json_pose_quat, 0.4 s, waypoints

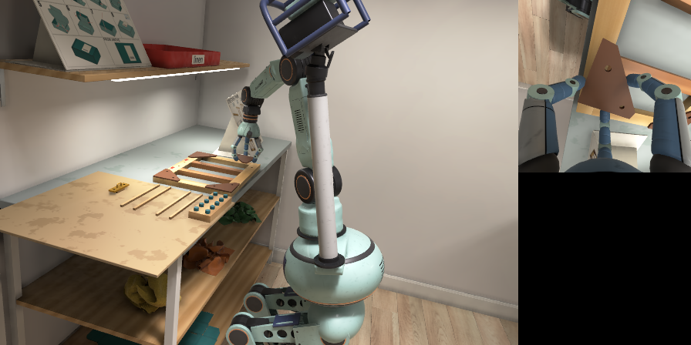R 309 -272 70, 0 2 -100, 98 -20 0, 66, tips 0 -39 146, 37 21 147, -36 21 146. Base. Camera -142 1296 534, 23 -92 -31, -95 -27 12
{"arm": {"position": [0.309, -0.272, 0.070], "rotation": [0.006, -0.775, -0.632, -0.005], "gripper": 0.066, "thumb": [0.000, -0.039, 0.146], "index": [0.037, 0.021, 0.147], "middle": [-0.036, 0.021, 0.146]}, "base": [0.000, 0.000, 0.000]}

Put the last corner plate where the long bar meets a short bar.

{"arm": {"position": [0.299, -0.338, 0.054], "rotation": [0.001, -0.704, -0.711, -0.002], "gripper": 0.052, "thumb": [0.000, -0.035, 0.145], "index": [0.029, 0.017, 0.145], "middle": [-0.029, 0.018, 0.145]}}
